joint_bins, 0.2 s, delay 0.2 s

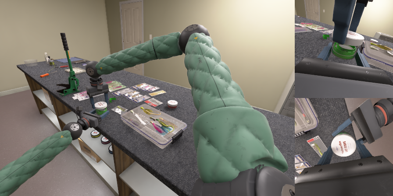R joints -52 129 40 95 -68 71 -142, 815 -446 1021, 0 0 -100, 15 99 0, 71. L joints 66 1 -81 76 -63 3 -53, 815 -452 971, 26 -97 -1, -97 -26 0, 68. Torso joints 641. Camera 126 -76 1431, 59 -67 -45, -75 -66 0

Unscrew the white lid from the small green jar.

129 130 128 122 132 130 132 143 128 128 128 128 128 128 128 134 128
